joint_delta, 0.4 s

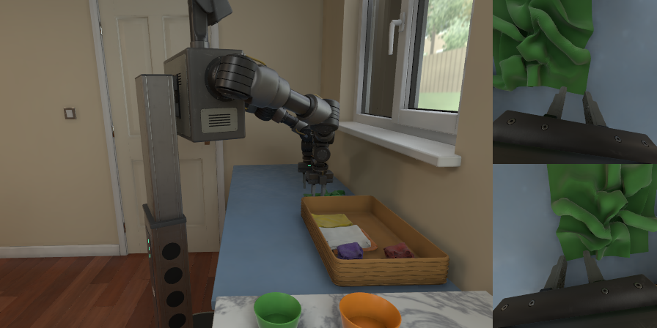R joints 72 -5 -107 51 -61 -3 74, 565 -5 845, 3 10 -99, 95 -30 0, 32. L joints 77 0 -128 37 -53 26 14, 626 143 845, -6 -8 -99, -83 56 0, 32. Torso joints 863. Base. Camera -272 -1042 1299, 41 88 -22, 90 -43 -2

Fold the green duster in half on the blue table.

R470475482427527516467500 L450454440384532566502500 B500500500
